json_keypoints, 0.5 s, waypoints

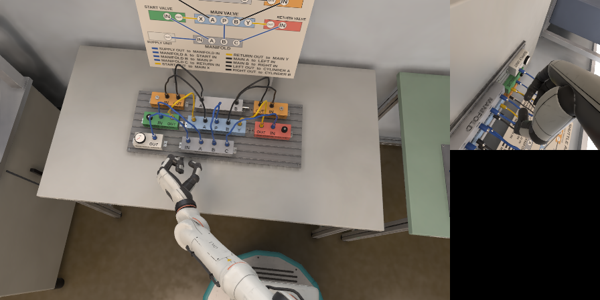R 563 384 129, 92 -25 -31, 22 97 -13, 7, tips 24 46 155, 25 88 157, 9 61 105, -14 57 93, -30 56 84. Base. Camera 232 213 1230, 32 4 -95, 10 -99 0
{"arm": {"points": [452.5, 414.0, 165.9, 559.6, 370.9, 130.3, 565.5, 397.4, 126.7], "thumb": [24.4, 45.7, 154.7], "index": [24.8, 87.7, 156.9], "middle": [9.0, 61.2, 104.6], "ring": [-13.9, 57.3, 93.5], "little": [-30.1, 55.8, 84.4]}, "base": [0.0, 0.0, 0.000]}

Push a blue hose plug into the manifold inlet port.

{"arm": {"points": [399.9, 346.0, 215.4, 513.6, 310.8, 194.8, 516.9, 336.4, 187.1], "thumb": [24.5, 46.1, 154.4], "index": [24.5, 87.3, 156.7], "middle": [8.9, 61.5, 105.0], "little": [-29.6, 55.4, 84.8]}, "base": [0.0, -0.2, 0.000]}
